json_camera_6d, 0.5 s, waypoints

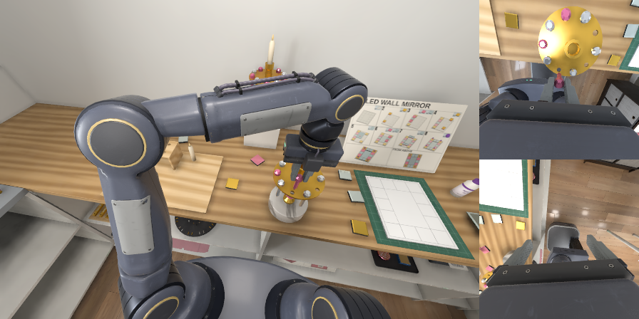R 499 205 234, 0 66 75, 7 75 -66, 110. L 155 43 451, 1 65 76, 99 10 -10, 20. Base. Head 8 49. Camera 1504, 0 -66 -75
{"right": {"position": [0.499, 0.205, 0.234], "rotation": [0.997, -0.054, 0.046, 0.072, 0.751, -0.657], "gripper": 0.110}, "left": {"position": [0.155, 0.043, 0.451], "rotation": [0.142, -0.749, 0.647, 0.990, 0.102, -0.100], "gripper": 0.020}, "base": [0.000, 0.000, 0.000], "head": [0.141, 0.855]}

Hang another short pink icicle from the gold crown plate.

{"right": {"position": [0.499, 0.205, 0.234], "rotation": [0.997, -0.055, 0.045, 0.071, 0.751, -0.656], "gripper": 0.110}, "left": {"position": [0.154, 0.047, 0.456], "rotation": [0.142, -0.749, 0.647, 0.990, 0.102, -0.100], "gripper": 0.014}, "base": [0.000, 0.000, 0.000], "head": [0.141, 0.855]}
